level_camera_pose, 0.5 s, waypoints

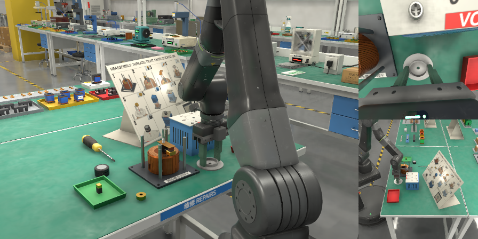R 97 452 947, 0 100 0, 77 0 64, 49. Base. Camera 469, 0 32 95, 100 -1 0
R524613487500600500577500564049 B500500500

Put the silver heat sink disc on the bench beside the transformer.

R524613487500600500577500564061
